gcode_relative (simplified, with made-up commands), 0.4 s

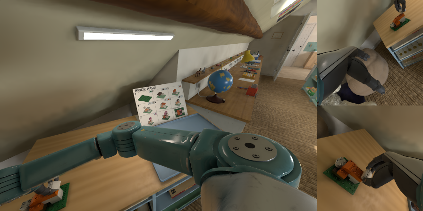R 612 -14 93, 1 1 -100, 89 -45 1, 25, tips 15 27 124, 24 68 125, 6 67 125. L 431 419 193, 0 0 -100, -96 29 0, 96, tips 15 12 123, 21 -106 124, 4 -106 125. Base. Head -55 30. Camera 161 -74 567, 49 -71 -51, -82 -57 0

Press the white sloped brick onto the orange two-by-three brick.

T1 G91 G1 X0.1 Y-0.1 Z-7.4 A-0.7 B0.2 C-0.5 S10.5
